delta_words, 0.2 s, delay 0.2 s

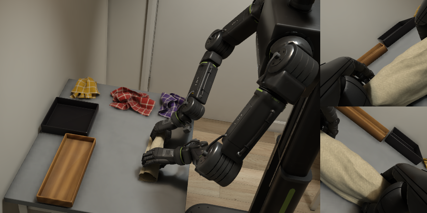R 115 1093 1117, -4 99 -12, -99 -2 14, 13, tips 14 27 104, 18 53 105, 3 52 105, -11 50 103, -24 50 92. L 88 1077 996, -35 92 17, 92 38 -12, 46, tips 12 -10 105, 17 -69 105, 3 -69 105, -11 -69 103, -23 -70 92. Base. Camera 1111, 7 63 77, 99 -11 0

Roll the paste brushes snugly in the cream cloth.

R right 0 close 13t500510497i500493498m500497499r500497499l500500500 L down 14 tipnear 2 tipright 14 open 10t500505500i500495500m500495500r500495500l501496500 B500500500
